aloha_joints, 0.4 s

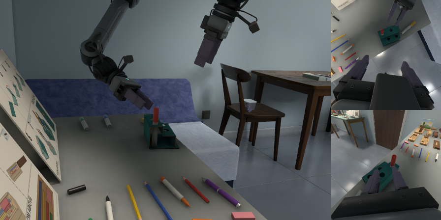R joints -8 43 -45 77 -66 18 132, 78 -169 118, -36 83 -43, 85 48 22, 36. L joints -60 12 -70 125 65 -32 -63, -36 -23 278, 21 -23 -95, -75 -66 0, 94. Torso joints 661. Base. Camera 483 683 362, -48 -84 -26, -88 48 6
[-1.048, 0.216, -1.221, 2.176, 1.142, -0.559, -1.096, 1.00, -0.134, 0.754, -0.785, 1.341, -1.159, 0.321, 2.302, 0.39, 0.661, 0.000, 0.000, 0.000]

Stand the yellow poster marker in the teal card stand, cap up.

[-1.049, 0.215, -1.221, 2.176, 1.143, -0.560, -1.097, 1.00, -0.062, 0.881, -0.948, 1.487, -1.108, 0.136, 1.744, 0.39, 0.661, 0.000, 0.000, 0.000]
